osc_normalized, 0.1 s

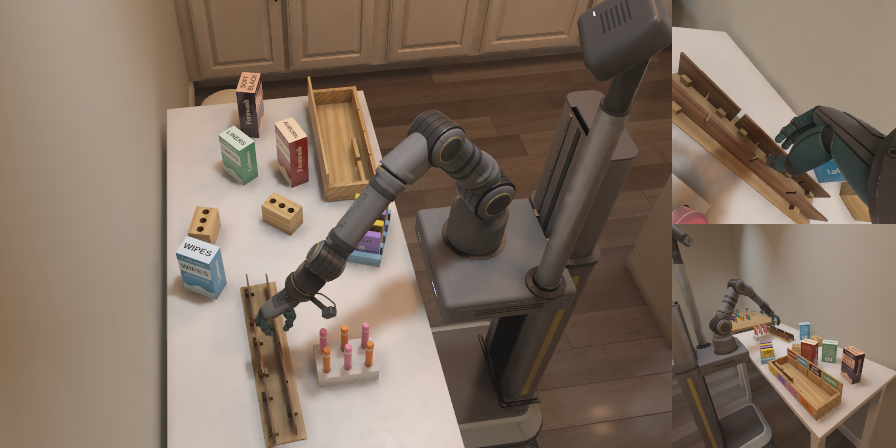R 540 201 111, 0 0 -100, 100 7 0, 19, tips 13 23 105, 18 55 105, 3 55 105. Base. Camera 542 996 1373, -10 -64 -76, -99 15 1

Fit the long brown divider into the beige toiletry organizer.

[0.004, -0.002, -0.017, 0.000, 0.000, 0.000, 0.51, 0.000, 0.000, 0.000, 0.000, 0.000, 0.000, 0.000, 0.000, 0.000, 0.000, 0.000, 0.000]
